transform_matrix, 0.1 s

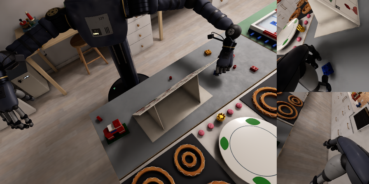R 610 -226 334, 0 0 -100, 97 25 0, 96, tips 15 -12 123, 21 106 124, 4 106 125, -13 107 122, -28 104 102. L 302 629 21, 0 0 -100, -90 43 0, 26, tips 16 -18 106, 16 -75 107, 6 -44 74, -10 -40 66, -21 -39 60. Base. Camera 893 267 796, -55 -12 -83, 4 98 -17
right matrix: -0.254 0.967 -0.002 0.610 0.967 0.254 -0.003 -0.226 -0.003 -0.002 -1.000 0.334; gripper: 0.096; thumb: 0.015 -0.012 0.123; index: 0.021 0.106 0.124; middle: 0.004 0.106 0.125; ring: -0.013 0.107 0.122; little: -0.028 0.104 0.102
left matrix: -0.427 -0.904 -0.004 0.302 -0.904 0.427 0.002 0.629 0.000 0.004 -1.000 0.021; gripper: 0.026; thumb: 0.016 -0.018 0.106; index: 0.016 -0.075 0.107; middle: 0.006 -0.044 0.074; ring: -0.010 -0.040 0.066; little: -0.021 -0.039 0.060
base: 0.000 0.000 0.000

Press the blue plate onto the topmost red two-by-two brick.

right matrix: -0.254 0.967 -0.002 0.610 0.967 0.254 -0.003 -0.226 -0.002 -0.003 -1.000 0.334
left matrix: -0.425 -0.905 -0.002 0.301 -0.905 0.425 0.004 0.629 -0.002 0.004 -1.000 0.022; middle: 0.006 -0.044 0.075; ring: -0.010 -0.040 0.067
